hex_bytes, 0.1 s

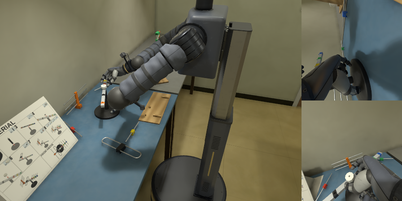R -262 591 1084, -56 62 -55, -70 1 72, 28, tips 15 17 124, 15 77 126, 6 43 75, -10 40 66, -21 39 60. L -232 762 1081, -73 68 -4, 6 0 -100, 47, tips 15 -4 124, 15 -89 125, 6 -43 74, -9 -40 66, -21 -39 60. Camera 792, 0 55 84, 100 0 0

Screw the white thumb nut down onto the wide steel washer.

7DE8068368008057EDB3C80080080080080080080080080080080080080080080082280681B800800800828800800800800800800800800800800800800800800800
